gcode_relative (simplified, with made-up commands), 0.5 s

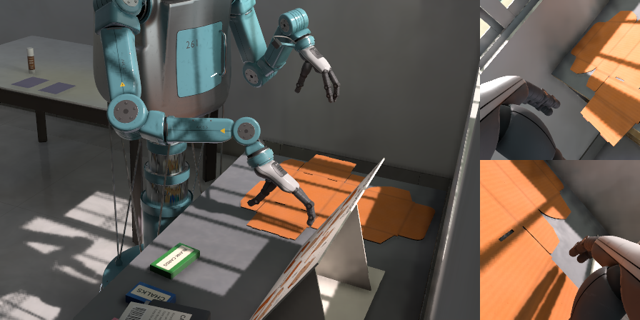R 555 -201 26, 1 -9 -100, 99 16 0, 96, tips 15 -32 110, 21 125 110, 4 127 111. L 384 230 188, 0 0 -100, -100 0 0, 96, tips 15 12 123, 21 -106 124, 4 -106 125. Base. Camera 1202 -1305 763, -52 74 -42, 80 59 5

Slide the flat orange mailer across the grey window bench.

T1 G91 G1 X-0.1 Y0.1 Z-13.5
